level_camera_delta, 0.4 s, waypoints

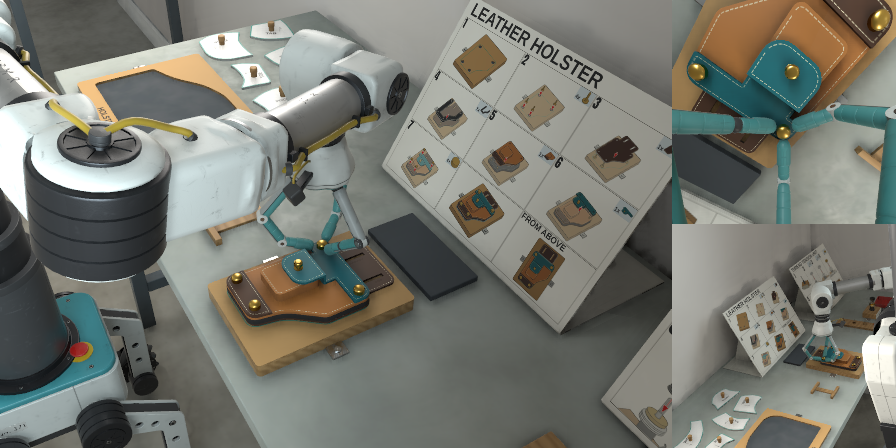R -19 685 740, -1 100 0, -61 0 79, 20, tips 0 -16 166, 15 8 167, -14 8 167. Base. Camera 704, 0 64 76, 100 0 0

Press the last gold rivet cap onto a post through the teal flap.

R500488499500500500502t500499501i500501500m499501500 B500500500
